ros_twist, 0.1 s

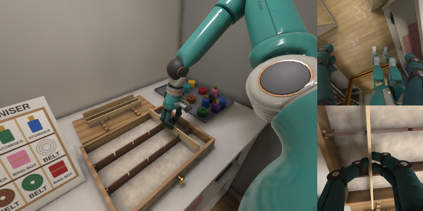R 162 -480 912, 8 5 -100, 85 52 9, 0, tips 0 -8 145, 12 8 146, -12 7 146. L 466 201 1055, 0 0 -100, 0 -100 0, 126, tips 0 75 145, 12 -74 147, -12 -74 147. Base. Camera 278 -55 1323, -12 -80 -58, -99 17 -2

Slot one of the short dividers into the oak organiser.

right_twist: {linear: {x: 0.002, y: -0.002, z: -0.023}, angular: {x: 0.00, y: 0.00, z: 0.00}}
right_gripper: {position: 0.000}
right_thumb: {thumb_x: 0.000, thumb_y: 0.000, thumb_z: 0.000}
right_index: {index_x: 0.000, index_y: 0.000, index_z: 0.000}
right_middle: {middle_x: 0.000, middle_y: 0.000, middle_z: 0.000}
left_twist: {linear: {x: 0.000, y: 0.000, z: 0.000}, angular: {x: 0.00, y: 0.00, z: 0.00}}
left_gripper: {position: 0.126}
left_thumb: {thumb_x: 0.000, thumb_y: 0.000, thumb_z: 0.000}
left_index: {index_x: 0.000, index_y: 0.000, index_z: 0.000}
left_middle: {middle_x: 0.000, middle_y: 0.000, middle_z: 0.000}
cmd_vel: {linear: {x: 0.000, y: 0.000}, angular: {z: 0.00}}
